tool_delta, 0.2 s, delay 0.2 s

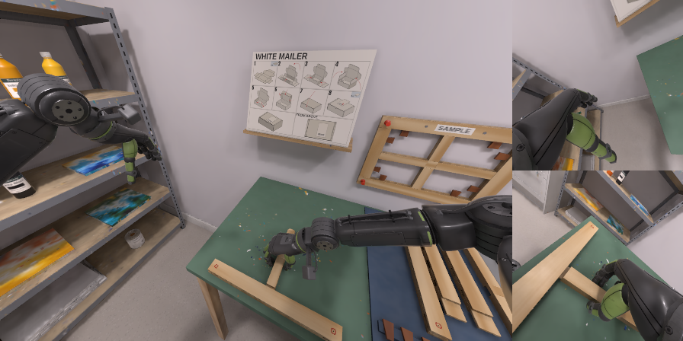R 76 569 308, 0 100 -1, -91 1 41, 35, tips 15 22 124, 24 72 125, 7 72 125, -10 40 64, -21 39 57. L -307 250 404, 0 100 1, -5 1 -100, 96, tips 15 12 123, 21 -106 124, 4 -106 125, -13 -107 122, -28 -104 102. Base. Camera 587, 0 54 84, 100 0 0

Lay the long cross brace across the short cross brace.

R500499481500500500501t500500500i500500500m500499500r500500502l500500501 L500500500500500500500 B500500500
